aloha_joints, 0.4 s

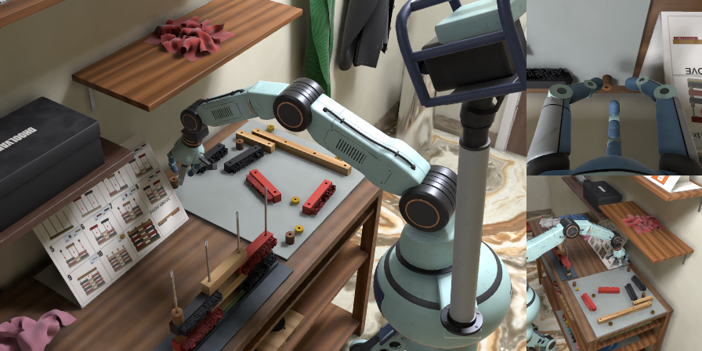R joints 25 55 59 3 40 -58, 653 -322 98, 29 -16 -94, 83 54 17, 38, tips 0 -27 147, 23 13 146, -23 14 147. Torso joints 285. Base. Camera 220 1181 1289, 10 -78 -61, -99 -12 -1
[0.441, 0.959, 1.024, 0.049, 0.706, -1.014, 0.27, 0.000, -0.027, 0.147, 0.023, 0.013, 0.146, -0.023, 0.014, 0.147, 0.285, 0.000, 0.000, 0.000]

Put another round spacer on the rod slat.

[0.474, 1.165, 0.636, 0.064, 0.850, -1.047, 0.27, 0.000, -0.027, 0.146, 0.023, 0.014, 0.147, -0.023, 0.013, 0.147, 0.285, 0.000, 0.000, 0.000]
